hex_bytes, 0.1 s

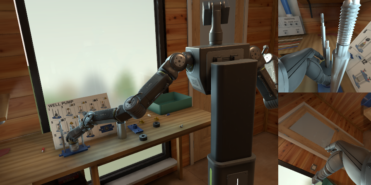R 744 194 1548, -78 -12 61, 59 16 79, 81, tips 13 -10 103, 18 89 104, 3 90 105, -11 90 102, -24 88 86. L -445 570 1170, -37 80 47, 78 -1 63, 37, tips 13 -5 105, 13 -71 106, 5 -38 53, -9 -36 47, -18 -35 43. Base. Camera 656, -2 26 97, 100 8 0

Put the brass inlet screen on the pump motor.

8008008008008008000008008008008008008008008008008008008008008008007F580380E800800800BB1800800800800800800800800800800800800800800800800800800
